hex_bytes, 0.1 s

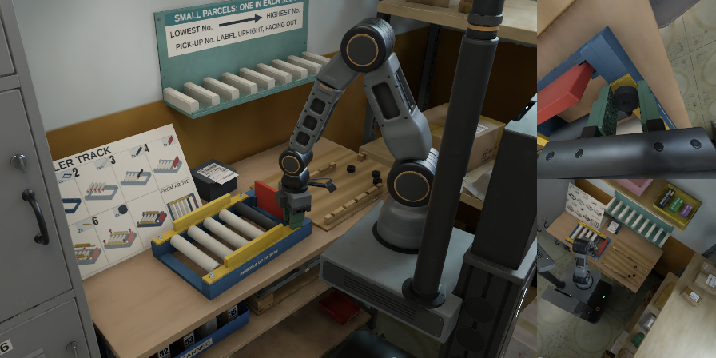R 72 775 1093, 0 100 0, 39 0 -92, 28. Base. Camera 852, 0 51 86, 100 -1 0

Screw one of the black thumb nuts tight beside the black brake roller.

800800800802800A3B8BA800800800
